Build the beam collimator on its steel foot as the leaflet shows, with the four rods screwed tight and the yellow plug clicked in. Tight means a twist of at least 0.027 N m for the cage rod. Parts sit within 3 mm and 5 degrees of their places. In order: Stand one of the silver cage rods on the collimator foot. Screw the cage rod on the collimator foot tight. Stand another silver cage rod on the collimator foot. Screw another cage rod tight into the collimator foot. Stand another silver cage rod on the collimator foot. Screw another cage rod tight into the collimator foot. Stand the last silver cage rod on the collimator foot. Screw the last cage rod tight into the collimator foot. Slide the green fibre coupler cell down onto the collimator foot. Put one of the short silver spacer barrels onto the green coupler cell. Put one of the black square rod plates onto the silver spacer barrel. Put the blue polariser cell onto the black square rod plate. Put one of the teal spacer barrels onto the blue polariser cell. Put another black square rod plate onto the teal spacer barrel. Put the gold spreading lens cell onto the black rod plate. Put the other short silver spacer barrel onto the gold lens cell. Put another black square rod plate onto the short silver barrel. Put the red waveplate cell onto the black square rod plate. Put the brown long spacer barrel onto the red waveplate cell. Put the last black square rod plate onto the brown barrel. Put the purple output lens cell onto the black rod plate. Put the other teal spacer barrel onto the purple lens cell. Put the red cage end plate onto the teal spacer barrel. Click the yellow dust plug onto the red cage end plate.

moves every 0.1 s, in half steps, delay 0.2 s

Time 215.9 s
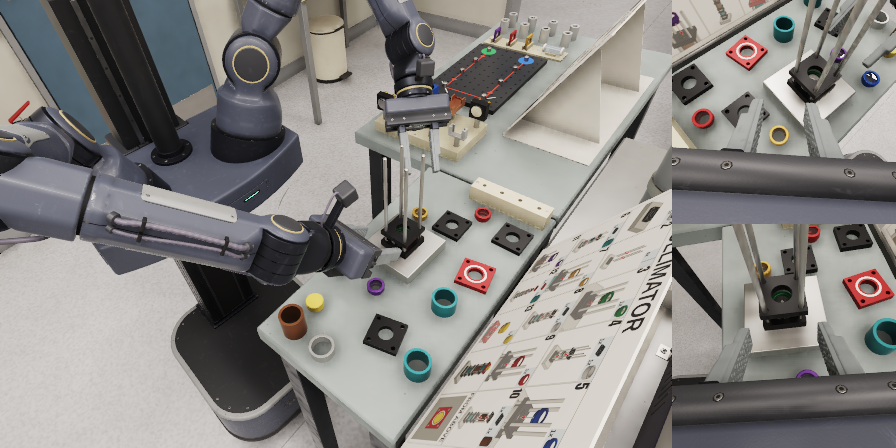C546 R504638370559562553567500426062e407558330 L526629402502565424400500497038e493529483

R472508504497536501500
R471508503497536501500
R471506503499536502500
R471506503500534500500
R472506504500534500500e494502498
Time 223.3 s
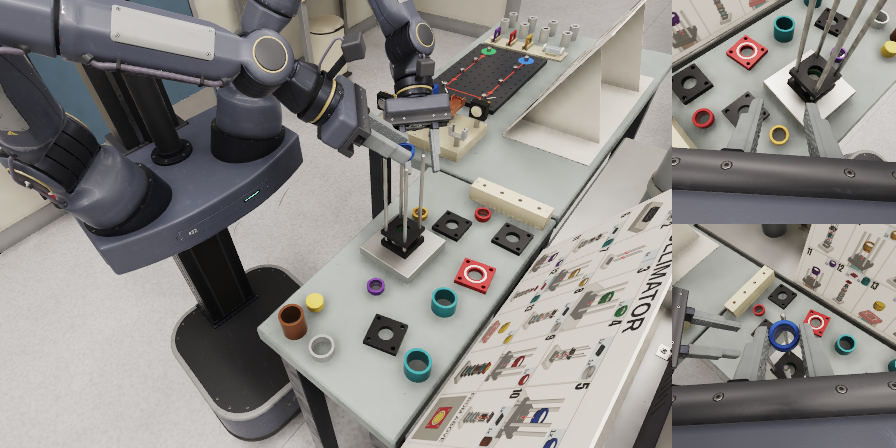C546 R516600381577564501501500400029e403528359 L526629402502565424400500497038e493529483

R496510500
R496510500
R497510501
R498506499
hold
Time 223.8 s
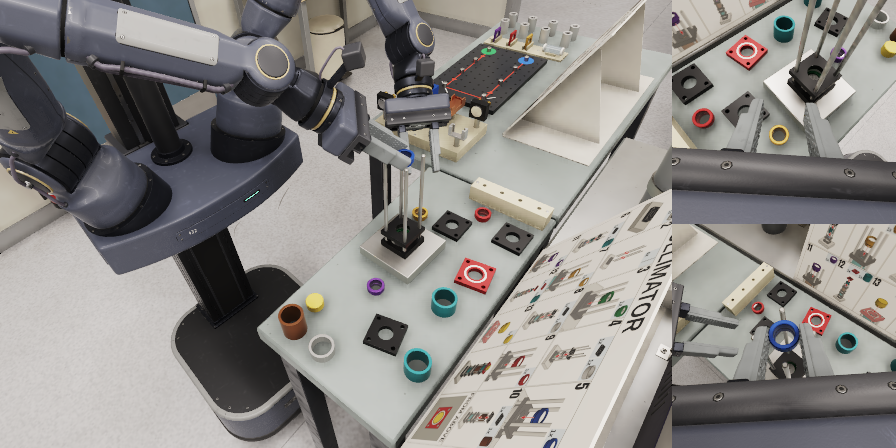C546 R515602381577564501501500400029e404528360 L526629402502565424400500497038e493529483

hold
hold
R496512500
R496528500
R497544501
R498556499
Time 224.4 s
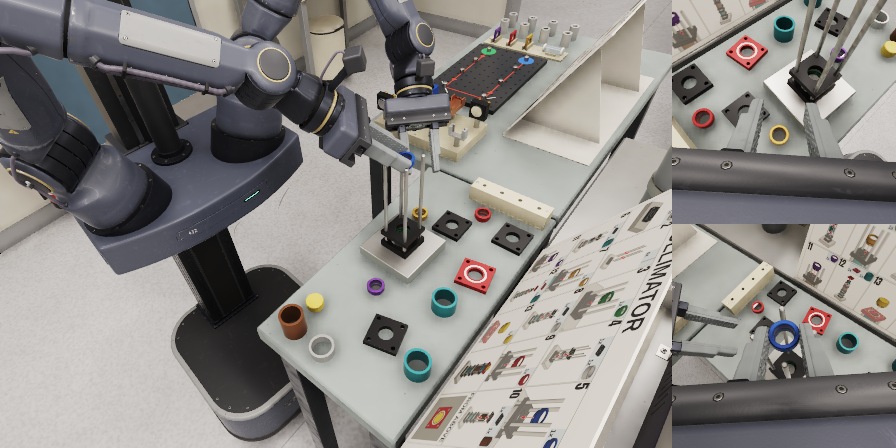C546 R515604381577564501501500400029e405528360 L526629402502565424400500497038e493529483

R496562498
R496562498
R496562498
R498558499
R498558499
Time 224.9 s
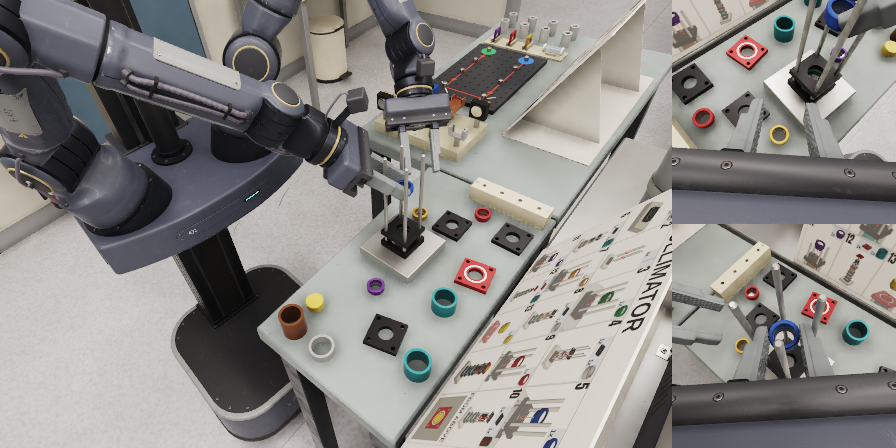C546 R515619381577564501501500400029e413533358 L526629402502565424400500497038e493529483

R498554499
R496546498
R496536498
R496524498
R498514499
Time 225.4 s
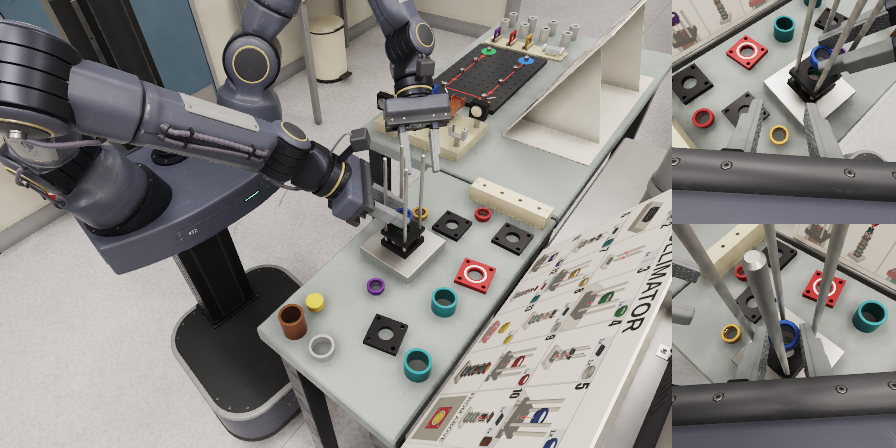C546 R516634381577564501501500400029e420546348 L526629402502565424400500497038e493529483

hold
R496502498
hold
hold
hold
R496500500
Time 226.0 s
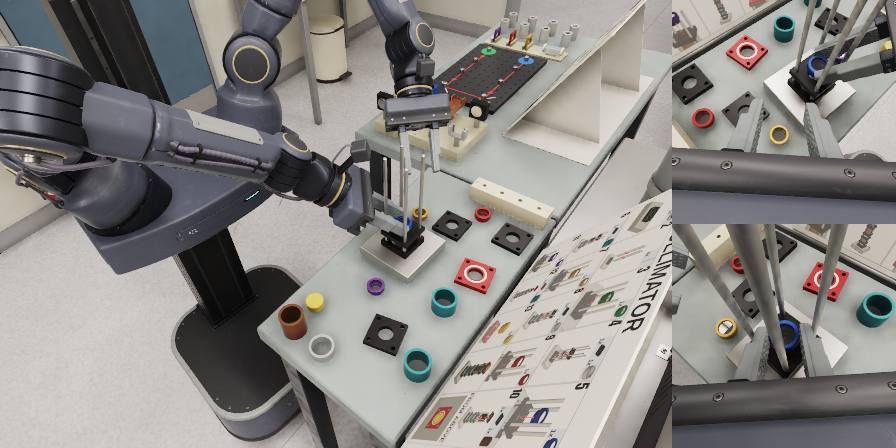C546 R516638381577564501502500400029e421550345 L526629402502565424400500497038e493529483

R496502500
R496504500
R498506499
R498506499
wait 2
R498500499
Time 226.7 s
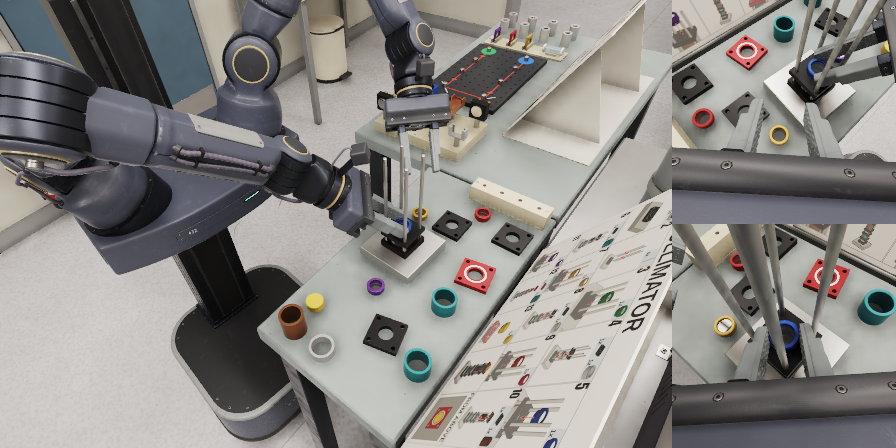C546 R515639381577564501501500400029e422551345 L526629402502565424400500497038e493529483

hold
hold
R498500499500500500515
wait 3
R498500499500502500497
hold
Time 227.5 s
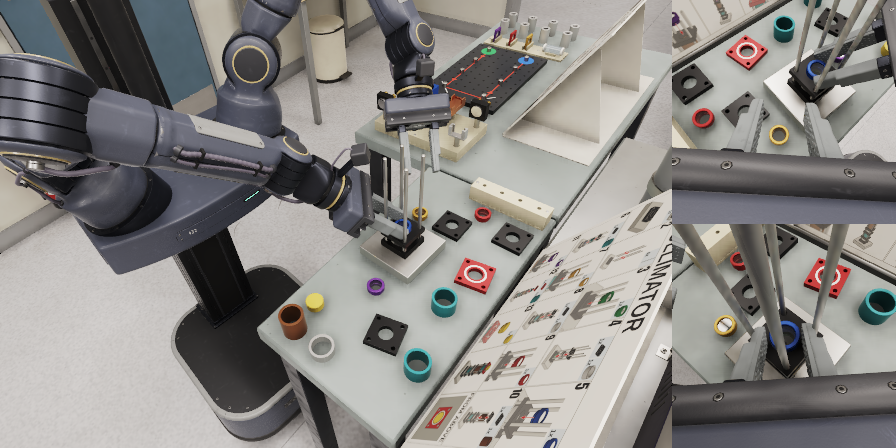C546 R515639381577564502502500400034e422552345 L526629402502565424400500497038e493529483

hold
hold
hold
hold
R494498500
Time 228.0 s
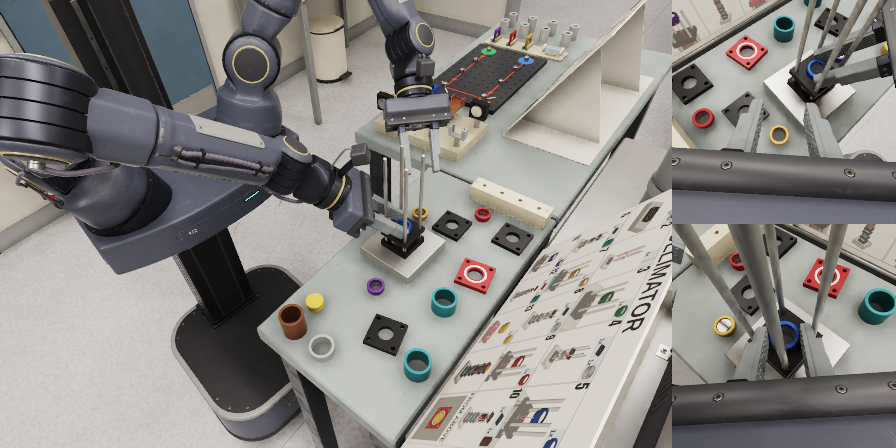C546 R515639381577564501501500400030e422552345 L526629402502565424400500497038e493529483

R489498500
R487498499
R487498499
R487496499
R486496498
R487498501
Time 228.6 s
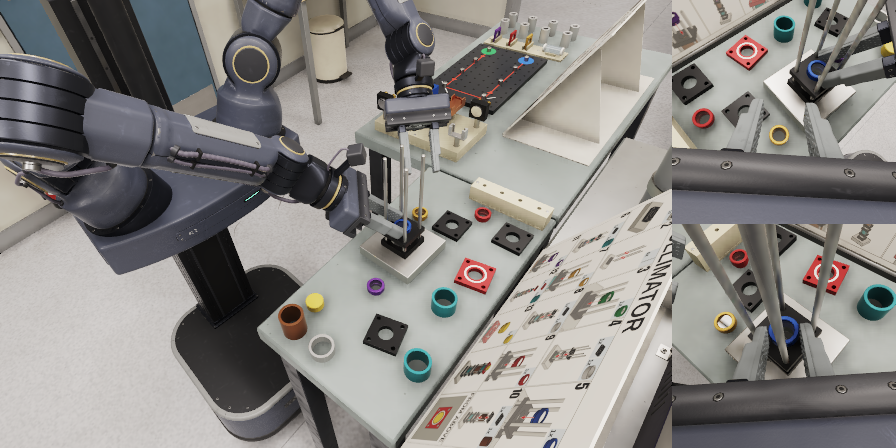C546 R514639381577564501501500400030e421551344 L526629402502565424400500497038e493529483

hold
R497498501
hold
hold
R485496500
R471494501
